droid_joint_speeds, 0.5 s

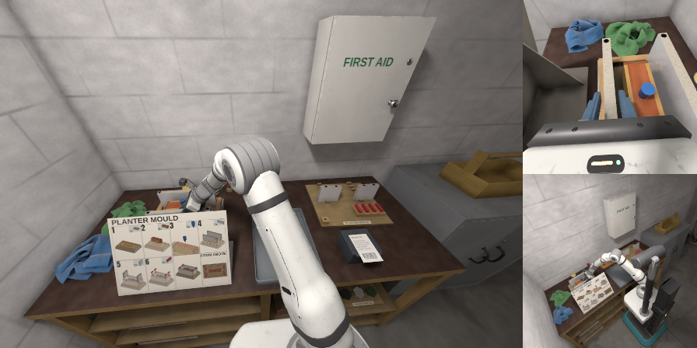R joints -30 39 96 71 42 -116, 554 446 125, 0 73 -68, 100 0 1, 32. Torso joints 477. Base. Head -5 36. Camera 11 143 704, 81 -7 -59, -9 -100 0

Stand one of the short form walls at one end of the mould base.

[0.13, -0.21, -0.01, -0.54, 0.12, 0.43, 0.68, 0.000, 0.000, 0.000, 0.000, 0.00, 0.00]
